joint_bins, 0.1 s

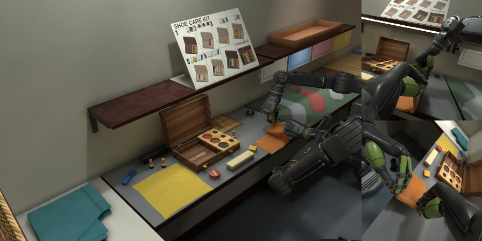R joints 76 22 -71 74 88 -82 -42, 528 -60 89, 0 -24 -97, -1 97 -24, 0, tips 15 37 125, 23 49 125, 4 47 125, -10 43 56, -22 42 51. L joints 36 17 -81 119 -42 -85 127, 442 -62 103, 67 -58 -47, -75 -53 -41, 0, tips 13 -42 125, 25 -50 125, 5 -54 127, -10 -43 56, -22 -42 51. Torso joints 375. Base. Camera -309 1176 913, 69 -54 -48, -64 -77 -6

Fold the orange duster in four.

129 124 126 126 126 127 131 0 128 128 128 128 128 128 128 128 128 128 128 128 128 128 128 124 130 132 131 128 127 135 0 128 128 128 128 128 128 128 128 128 128 128 128 128 128 128 128 128 128 128
